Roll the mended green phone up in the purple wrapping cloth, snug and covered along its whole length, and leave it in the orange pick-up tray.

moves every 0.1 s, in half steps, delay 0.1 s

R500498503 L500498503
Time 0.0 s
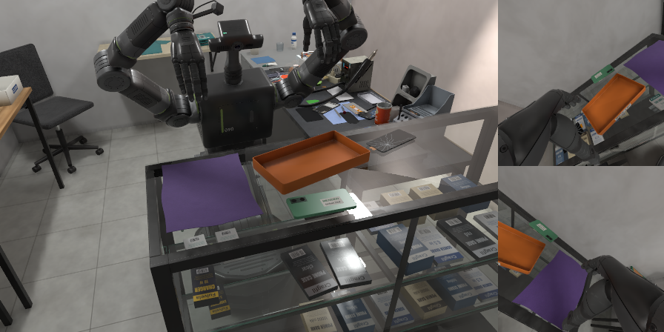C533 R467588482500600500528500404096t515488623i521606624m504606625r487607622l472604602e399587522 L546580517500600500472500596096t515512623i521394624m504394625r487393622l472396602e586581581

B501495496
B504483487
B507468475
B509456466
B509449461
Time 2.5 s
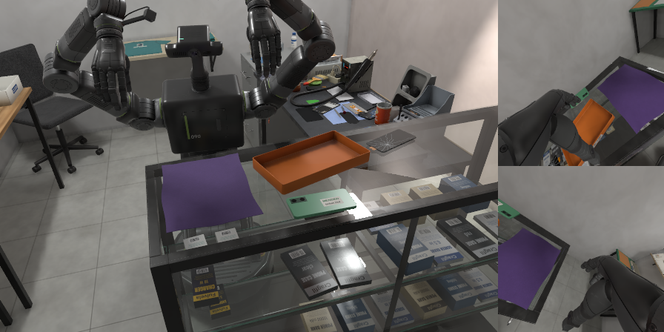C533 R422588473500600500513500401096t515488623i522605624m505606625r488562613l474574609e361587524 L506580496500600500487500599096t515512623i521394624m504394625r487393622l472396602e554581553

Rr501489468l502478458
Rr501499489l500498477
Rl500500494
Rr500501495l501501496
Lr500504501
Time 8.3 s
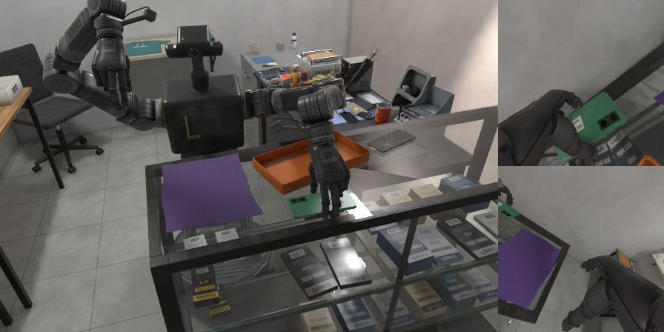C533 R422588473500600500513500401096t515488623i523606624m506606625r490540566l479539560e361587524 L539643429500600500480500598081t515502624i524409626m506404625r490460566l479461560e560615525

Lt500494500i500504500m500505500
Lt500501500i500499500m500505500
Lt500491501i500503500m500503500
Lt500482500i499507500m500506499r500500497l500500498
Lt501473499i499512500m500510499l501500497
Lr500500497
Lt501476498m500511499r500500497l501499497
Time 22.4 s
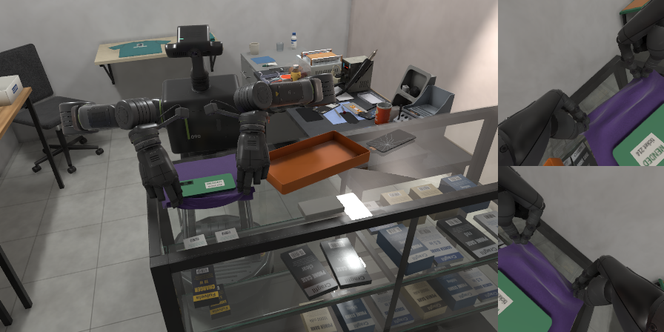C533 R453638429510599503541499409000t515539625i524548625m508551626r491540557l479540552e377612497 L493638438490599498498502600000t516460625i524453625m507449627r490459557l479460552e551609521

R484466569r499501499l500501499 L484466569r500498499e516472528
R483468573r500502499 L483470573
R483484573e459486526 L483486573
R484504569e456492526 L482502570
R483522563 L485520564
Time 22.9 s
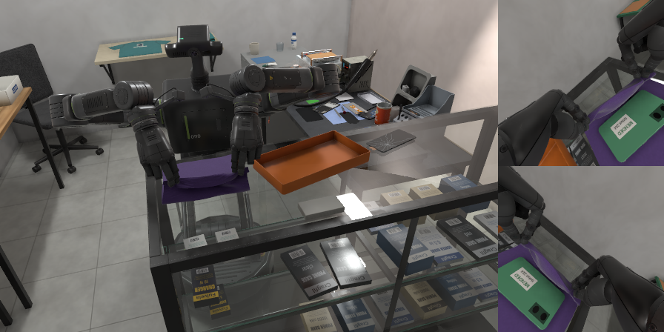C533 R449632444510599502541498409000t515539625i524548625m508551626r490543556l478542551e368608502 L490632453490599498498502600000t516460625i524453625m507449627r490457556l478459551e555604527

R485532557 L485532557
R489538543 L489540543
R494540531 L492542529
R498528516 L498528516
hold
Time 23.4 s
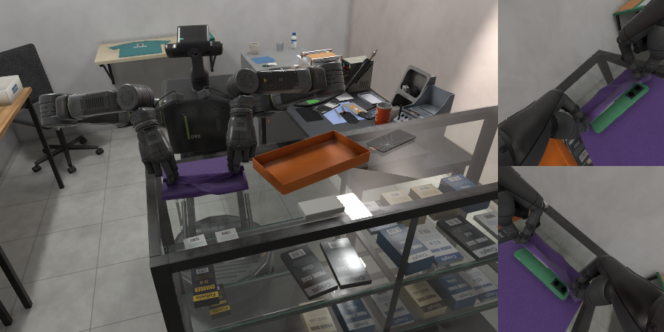C533 R446640456510599503541498409000t515539625i524548625m508551626r490543556l478542551e359610506 L486640465490599498498502600000t516460625i524453625m507449627r490457556l478459551e559605530

hold
hold
R499498504t502520492i497493497m498492495r500500501l500500501 Lt500490497i499501500m499505497l500500501
R499498504t501505497i500505501m499504499r500498503l501499503 L500498503t500501499i501490502m499495499r500501504l501501503
Rt501489499i501517502m499516500r500498505l501498507 L499498504t499514499i501481502m499483499r500504505l501503505
R499496504t500482499i500517500m499520500r500498508l500499505 Lt499519500i502475502m499481499r500502505l500501504
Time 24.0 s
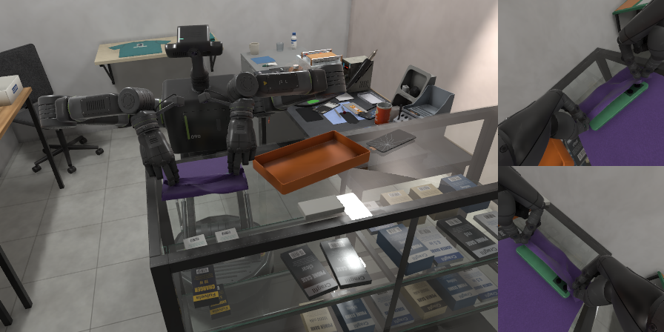C533 R446642457510599503541499409000t515539625i524550625m507552625r490542557l478541552e358611506 L486642466490599498498502600000t516460625i523452625m507447626r490457557l478459552e560606530

R499498507t500481500i499516499m499517500l500499503 L499498507t500517499i500479498m500484499l500501503
R498498512i499511499m500508500r500500504l500500502 L498498509i499489498m500493499r500500502
R496498517t500497500m500502500r500500502 L496498517t500503500i499497499m500498500r500500502l500500502
R496498525l500500502 L494498526r500500502
R493498535 L494498536r500500502l501500502
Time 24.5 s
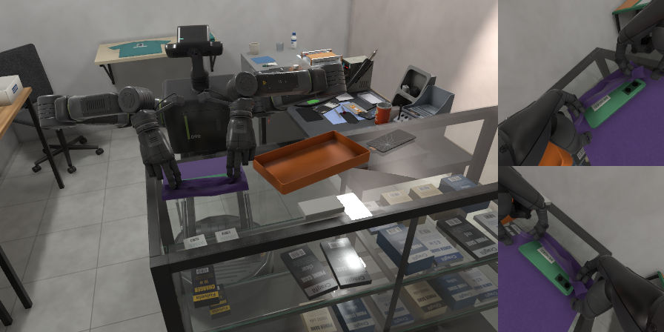C533 R445642459510599503541499409036t515521624i524571625m506573625r490540565l478540558e357610507 L486642468490599498498501600037t515479624i524427625m506428625r490460563l478461557e560605530

R491500544 L492500542r500500502e504488514
R489502552 L490502551r500500502
R488504560 L487504561l500500501
R488500572e474492526 L487500574
R491498582 L486498581
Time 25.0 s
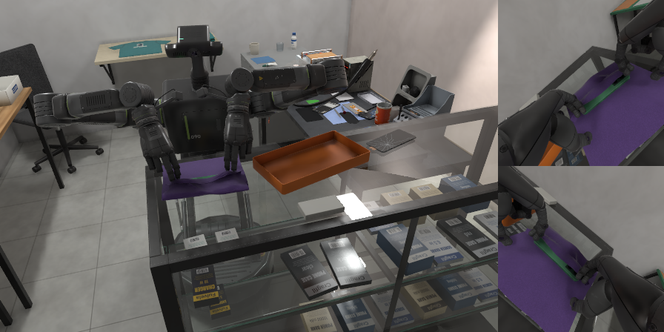C533 R443642470510599503541498409036t515522624i524573625m506573625r490540566l478540559e352611511 L484642479490599498498502600037t515479625i524427625m506428625r490460566l479461559e562603534

R493504573 L490504571
R496514556 L493516553
R498518529 L497518526
R500516510 L498516509
hold
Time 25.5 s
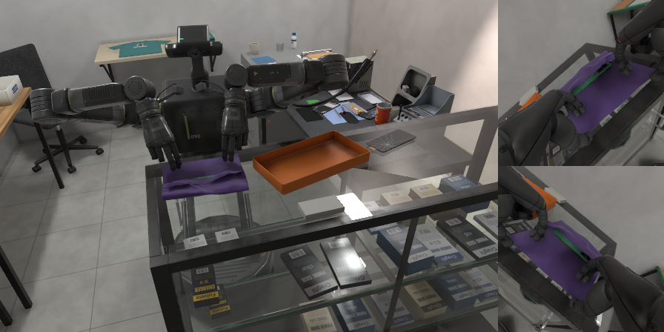C533 R441645485510599502541498409036t515522624i524573625m506573625r490540566l478540559e348610515 L481645493490599498498502600037t515479625i524427625m506428625r490460566l479461560e563602537

R500502503
hold
hold
Lt500500499m500499500
R500500500t500505500i500495500m500496500 Lt500494499i500505500m500505500
R500500497 L501502498t500494500
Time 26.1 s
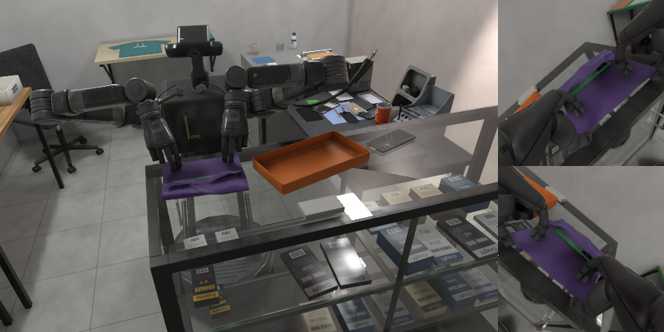C533 R441646485510599502541498409035t515522624i524572625m506572625r490540566l478540559e348610515 L481646493490599498498502600036t515479624i524427625m506428625r490460566l479461560e563602536

R501502496i500495500m500496500 L501500496t500496500i500505500
R502500494t500503500i500495500m500496500 L502500494t500497500i500505500m500504500
R502500494t500503500i500495500m500496501 L502500494t500496500i500505500m500504501
R502500494t500503500i500494500 L502500494i500505500m500504501
R502500494t500504500i500494500m500496501 L504500495t500496500i500505500m500504501
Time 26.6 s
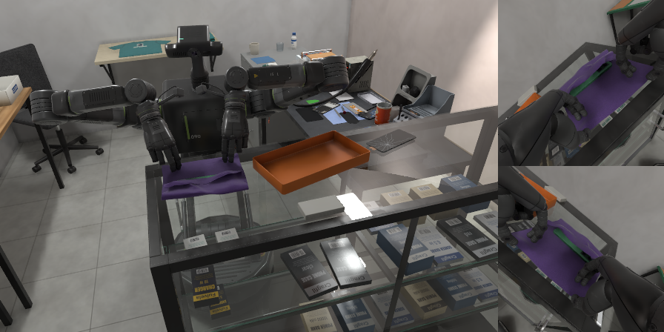C533 R441646483510599503541498409021t515528624i524564626m506565625r490540566l478540559e348610514 L481646491490599498498502600021t515472624i524436626m506436625r490460566l479461560e563602536

R501500496t500504500i500494500m500496501 L504502495t500496500i500505500m500505500
R499500494t500504500i500494500m500496501 L504502495t500496500i500506500m500505500e500498503
R501502493t500504500i500494500m500495500 L502502494t500496500i500506500m500505500
R501502493t500504500i500494500m500495500 L501500496t500496500i500506500m500504500
R502502494t499504500i500494499m500495500 L504500495t500496500i500506499m500504500
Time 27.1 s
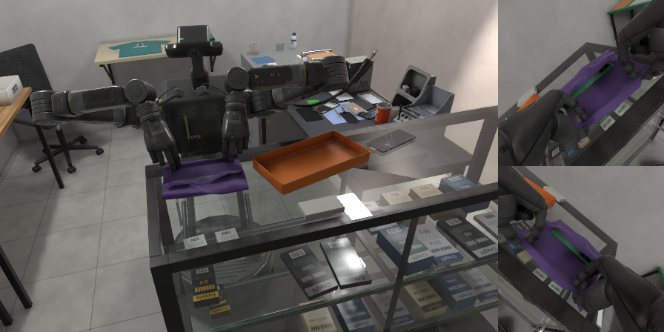C533 R442646481510599503541498409008t516533624i524555626m507558625r490540566l478540559e349611514 L482646490490599498498502600007t515466624i524444626m507443625r490460566l479461560e563602536

R501502496t499504500i500493499m500495500 L502500497t500496500i500506499m500504500
Rt499505500m500495500 L502500497t500495500i500506499m500504501
Rt500505500m499496501 Lt499495500m500504501
R499502502t500502499m499495500 Lt499494500i499505499m500505501
R497500500m500496500 L502500501t499495498i498502499m499501499
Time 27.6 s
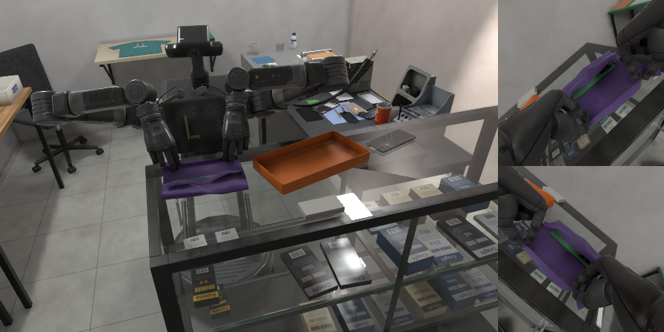C533 R442645480510599503541498409001t516536625i525550626m507552626r490540566l478540559e350611513 L482645489490599498498502600000t516463626i525449626m507449626r490460566l479461560e563602536

R498498499t500511497i497495498m500496498r500500499 L502498501t500487496i497507497m499505497r500500499l500500499
R500490497t501519494i496492497m499494496r500500497l501500498 L502490497t501480493i497510496m499509495r500500497l501500497
R501478493t501524492i496490496m499492495 L502478494t502476491i497511495m499510495
R502466488r500500497l501501497e509480505 L504466488t502476491r500500497l501499497
R502458484r500500497e512480502 L505460484r500500497l501500497
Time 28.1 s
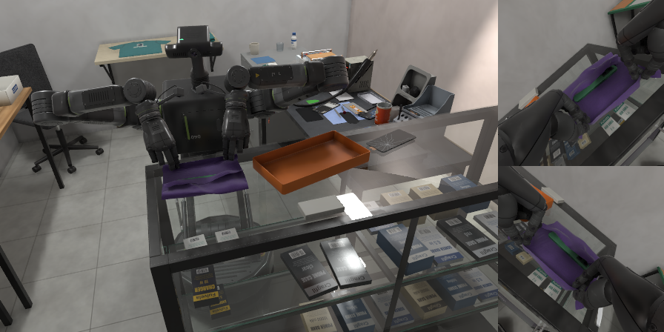C533 R442643479510599503541499409000t516537625i524551626m507550625r490540563l479540557e350610513 L482643487490599499498501600000t516463625i525453625m507451625r490460563l479461557e563602536

R504464485i496488495r500500497l500500498 L506464487i495508497l500500498
Rr500500497l500500498 L503480492r500500497l500500498
R501494498r500500497l500500498 Li495510496l500500498
Rl500501498 L502498501r500499497l500499498
Rr500501498l500501498 Li496511495l500499498
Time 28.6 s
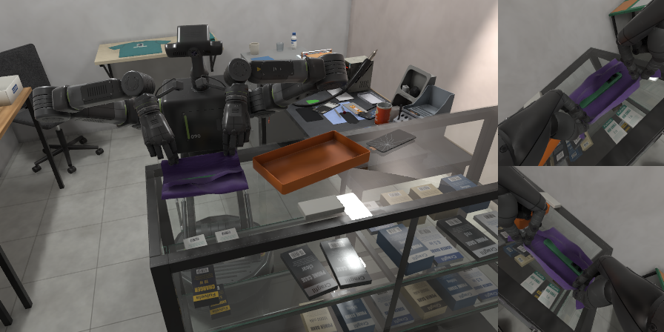C533 R443638476510599503541499409000t516537625i524551626m508550625r490540559l479540554e352607513 L483638485490599498498501600000t516461625i525451625m506452625r490460559l479460553e562601536

Rl500501498 Lr500499498
Rr499501498l500501498 Ll500499499
Rr499501499 Lr499499499l500499499
R500496497 L501496498
R503482480r500502499 L505482481r500499499
R506468461 L510466459r500499499
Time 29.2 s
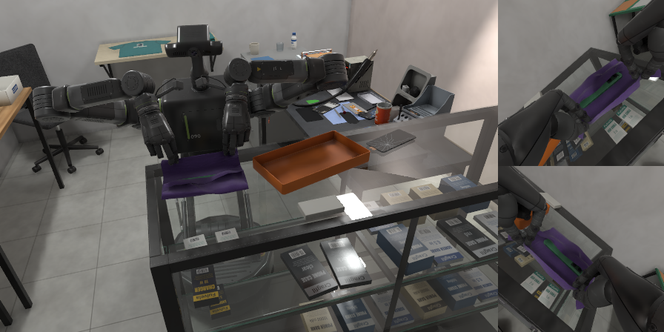C533 R443638476510599503541499409000t516537625i524551626m508550625r490541557l478542551e352607513 L483638485490599498498502600000t516461625i525450625m506452625r490458557l478459551e562601536

R510464446 L512462443
R511472442 L511468438r500499499
R511488438 L511486435
R509504438 L511504435e486510479
R508520442 L512524440e491516480
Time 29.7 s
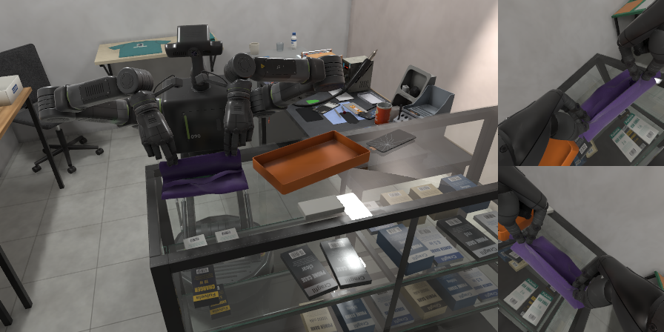C533 R445631463510599503541499409000t516537625i524551626m508550625r490543556l478542551e358606509 L485631471490599499498501600000t516461625i525450625m506452625r490457556l478459551e559601532

R507530452e515512484 L510532449e495520481
R506538467 L509540463e498522483
R505538478 L506538477
R500526490 L503528490
hold
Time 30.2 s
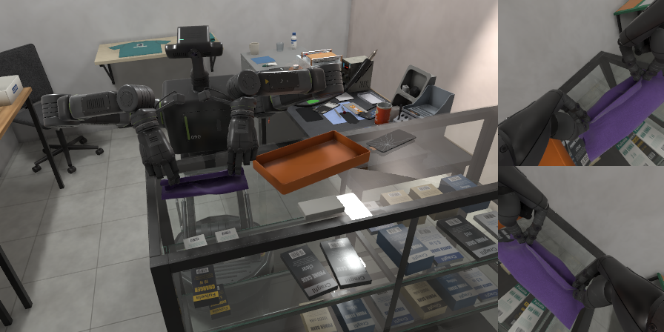C533 R447639452510599503541499409000t516537625i524551626m508551625r490543556l478542551e362610505 L487639460490599499498501600000t516461625i525450625m506452625r490457556l478459551e558605528

hold
hold
R500500500t501519493i498491496m498494496r500500501 L501500498t500484494i497506498m500503498r500500501
Rt500504497i500504500m499506499r500498503l500500502 Lt499510502i502482504m501479505r500501504l500501501
R501498498t499488499i501518500m500519500r500499505l501497505 L501498498t498541501i501456502m501455504r500502509l501502506
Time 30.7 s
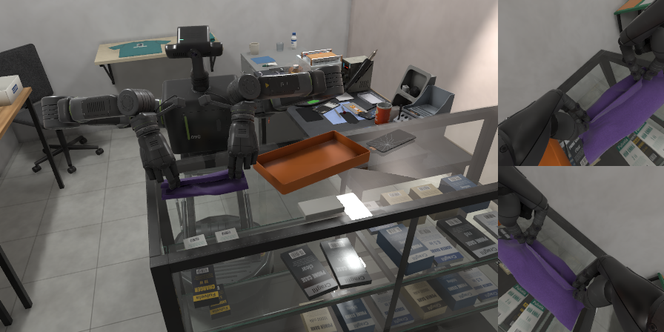C533 R447641452510599503541499409000t516537625i524551626m507551625r490543556l478542551e362610504 L488641459490599498498502600000t516461625i525450626m506452625r490457556l478459551e558606528

R500496500t499482500i500520500m499521500r500498505l501497507 Lt498552498i500454500m500452502r500501506l500502505
R501496498t500481501i499518499m499518500r500499504 L501496498i497464496m499462496
R502498497t500490500m499508500r500500502l500500504 L501498496i497482496r500500502l500500502
R504498488r500500502l500500502 L503498487
R506498479r500500502 L505500478l501500502
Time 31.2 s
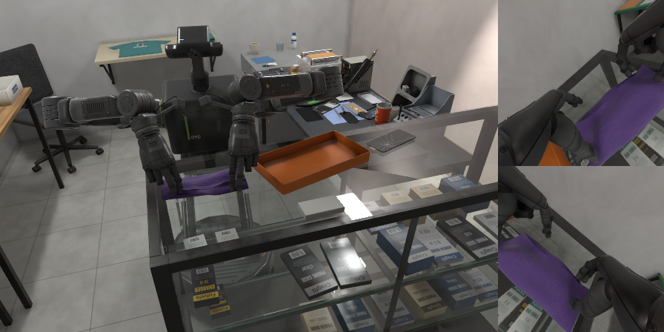C533 R447641450510599503541499409039t515520624i524573625m506574625r490541563l479539558e362611504 L488641458490599498498502600096t515511624i524398625m506396626r490459563l478461556e558606527

R508500468r500500502 L506500469r500501501
R510502462r500500502 L508502461i500498499r500501501l500500502
R512506453 L512504453
R510502449 L513504449l500500501
R511484455 L511480455e477498484
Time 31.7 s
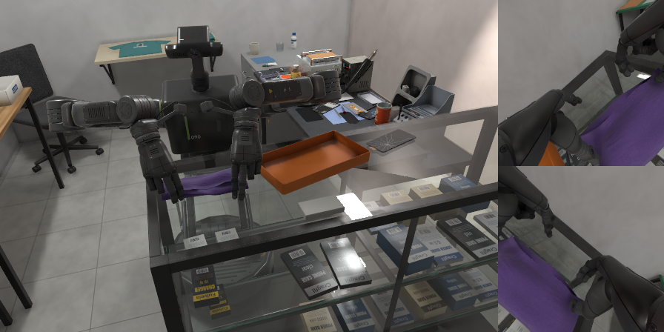C533 R449641442510599503541499409040t515519624i523574625m506575625r490541566l479539560e367612501 L490641449490599499498501600096t515512623i523398625m506393625r490460566l478461559e555608524

R504460470 L504458470e472482490
R481446495 L487456497498496499500e471474495
R452448518 L468476521501492496500
R427456531 L454486532499490494500
R413464538 L449492536501490493500
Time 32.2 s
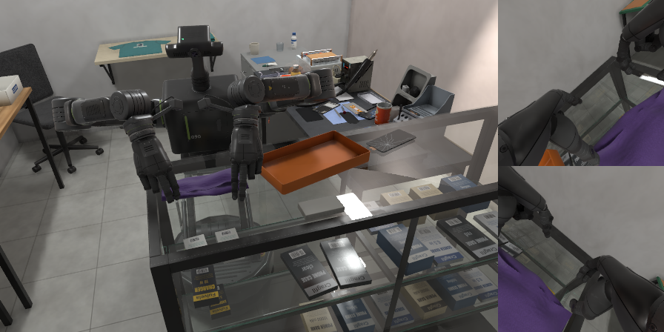C533 R447634436510599503541499409041t515519624i523574625m506575625r490541566l479539560e370610500 L489636444491600499496501600096t515512623i523399626m506393625r490460566l478461560e549605522

R409470540 L449496539502488494500
R411470541e434504542 L448500540502488494500
R411470541e439500544 L448502540502488494500
R411468541 L446502542502488494500
R411468541 L448502540502488494500
